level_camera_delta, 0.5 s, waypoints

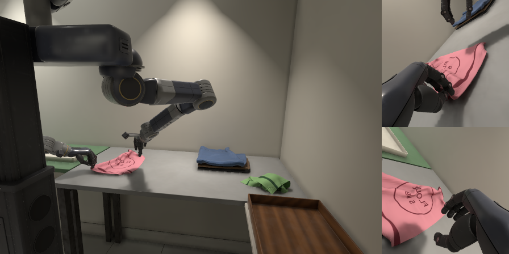R -273 366 1083, -16 94 31, -42 -35 84, 39, tips 15 20 124, 21 74 125, 4 74 125, -13 74 122, -27 76 109. L -517 442 1056, 30 92 25, -71 39 -59, 0, tips 13 -54 118, 25 -50 123, 4 -59 126, -13 -51 122, -27 -53 109. Base. Camera 1259, 0 21 98, 100 -2 0

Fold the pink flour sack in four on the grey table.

R505535431494490497501t500500500i500500500m500500500r500500500l500500500 L500500500t506481488i495512494m501513494r500499500l500500500 B500500500
